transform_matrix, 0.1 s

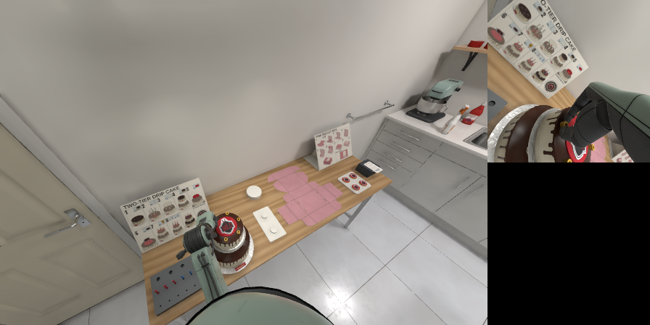R 460 243 1033, 20 -28 -94, 82 58 0, 2, tips 20 41 149, 21 71 150, 8 53 83, -13 50 73. Base. Head 13 42. Camera 112 19 1816, 72 17 -67, 22 -97 0
matrix: -0.543 0.817 0.195 0.460 0.768 0.577 -0.279 0.243 -0.340 -0.002 -0.940 1.033; gripper: 0.002; thumb: 0.020 0.041 0.149; index: 0.021 0.071 0.150; middle: 0.008 0.053 0.083; ring: -0.013 0.050 0.073
base: 0.000 0.000 0.000
head: 0.224 0.734

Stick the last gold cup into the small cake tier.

matrix: -0.543 0.817 0.196 0.460 0.768 0.577 -0.278 0.242 -0.340 -0.001 -0.940 1.034; gripper: 0.000; thumb: 0.020 0.042 0.149; index: 0.021 0.070 0.150; middle: 0.008 0.052 0.083
head: 0.223 0.734
